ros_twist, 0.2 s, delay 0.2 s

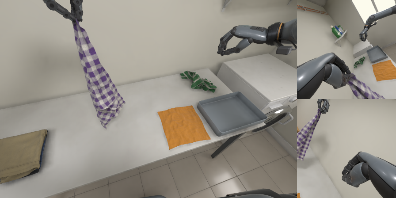R 573 -362 1333, 35 27 -89, 70 56 45, 0, tips 17 41 123, 24 54 125, 6 54 124, -13 53 121. L 568 153 1473, 13 -21 -97, -49 84 -25, 0, tips 17 -45 121, 24 -57 124, 6 -57 124, -13 -53 121. Base. Head -7 49. Camera 127 -9 1595, 66 -8 -75, -12 -99 0

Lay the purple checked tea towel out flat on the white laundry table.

right_twist: {linear: {x: 0.024, y: 0.111, z: -0.139}, angular: {x: 0.15, y: -0.13, z: 0.30}}
right_gripper: {position: 0.012}
right_thumb: {thumb_x: 0.000, thumb_y: -0.006, thumb_z: -0.001}
right_index: {index_x: 0.001, index_y: 0.005, index_z: -0.005}
right_middle: {middle_x: 0.000, middle_y: 0.007, middle_z: 0.000}
right_ring: {ring_x: -0.002, ring_y: 0.019, ring_z: 0.000}
left_twist: {linear: {x: 0.000, y: 0.000, z: 0.000}, angular: {x: 0.00, y: 0.00, z: 0.00}}
left_gripper: {position: 0.000}
left_thumb: {thumb_x: 0.000, thumb_y: 0.000, thumb_z: 0.000}
left_index: {index_x: 0.000, index_y: 0.000, index_z: 0.000}
left_middle: {middle_x: 0.000, middle_y: 0.000, middle_z: 0.000}
left_ring: {ring_x: 0.000, ring_y: 0.000, ring_z: 0.000}
cmd_vel: {linear: {x: 0.000, y: 0.000}, angular: {z: 0.00}}
head: {pan: 0.00, tilt: 0.00}
